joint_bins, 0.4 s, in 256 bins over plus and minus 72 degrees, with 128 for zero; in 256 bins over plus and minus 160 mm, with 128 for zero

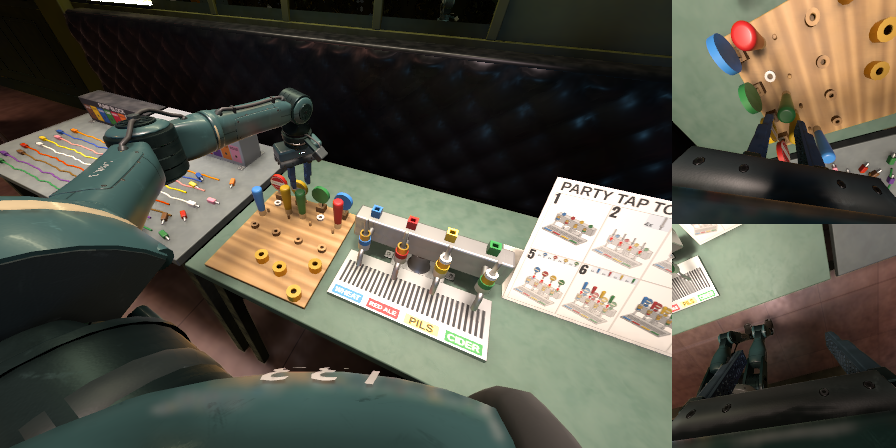R joints 9 111 12 121 -61 97 -147, 309 -368 384, 0 0 -100, 0 -100 0, 110. L joints 76 51 -79 61 78 -84 -109, 562 442 147, 4 7 -100, -88 48 0, 31. Torso joints 436. Base. Head 32 45. Camera 98 42 586, 60 37 -71, 52 -85 0

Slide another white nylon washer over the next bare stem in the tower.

128 128 128 128 128 128 128 255 127 134 124 150 112 138 124 71 128 128 128 128 128 128
